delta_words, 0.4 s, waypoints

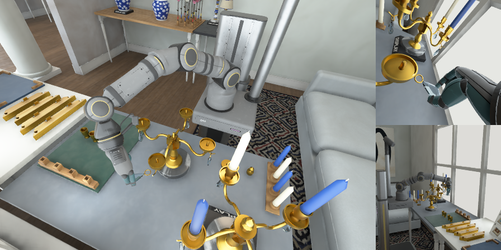R -133 483 261, 9 99 4, 42 0 -91, 12, tips 13 23 104, 13 58 105, 5 37 57. Base. Camera 656, 5 70 71, 100 -7 0

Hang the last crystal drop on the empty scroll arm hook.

R right 16 down 8 near 4 ccw 3 close 12t500503499i501497500m500500500 B500500500
